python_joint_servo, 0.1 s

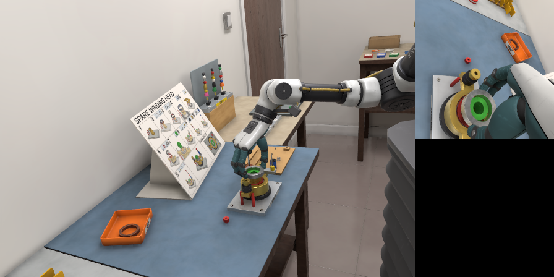R joints -2 45 107 63 -67 -30, 419 -356 93, 0 0 -100, 77 64 0, 53, tips 15 13 124, 23 81 125, 6 81 125, -10 42 56, -22 42 51. Torso joints 440. Base. Camera 344 560 567, 19 -91 -37, -98 -15 -13
arm.servo_j([-0.035, 0.785, 1.865, 1.102, -1.169, -0.524])
arm.gripper.move(0.053)
arm.move_thumb(0.015, 0.013, 0.124)
arm.move_index(0.023, 0.081, 0.125)
arm.move_middle(0.006, 0.081, 0.125)
arm.move_ring(-0.010, 0.042, 0.056)
arm.move_little(-0.022, 0.042, 0.051)
torso.move(0.440)
base.move(0.000, 0.000, 0.000)

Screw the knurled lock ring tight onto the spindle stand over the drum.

arm.servo_j([-0.035, 0.772, 1.853, 1.096, -1.166, -0.538])
arm.gripper.move(0.038)
arm.move_thumb(0.016, 0.031, 0.122)
arm.move_index(0.023, 0.071, 0.124)
arm.move_middle(0.006, 0.073, 0.124)
arm.move_ring(-0.010, 0.041, 0.057)
arm.move_little(-0.021, 0.041, 0.051)
